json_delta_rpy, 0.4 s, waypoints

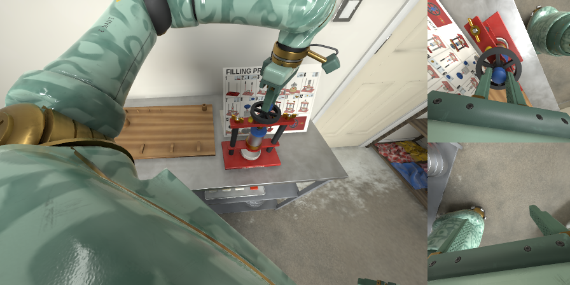R 351 -449 722, 0 0 -100, 0 -100 0, 110. L 481 135 1085, 0 0 -100, -100 0 0, 26. Base. Head 40 55. Camera 123 46 1359, 44 37 -82, 64 -77 0

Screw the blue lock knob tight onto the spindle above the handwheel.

{"right": {"position": {"x": 0.3, "y": 0.2, "z": -0.3}}, "left": {"position": {"x": 0.6, "y": -0.1, "z": 0.5}, "rotation": {"roll": -0.1, "pitch": 0.1, "yaw": 0.0}, "grip": 0.11}}
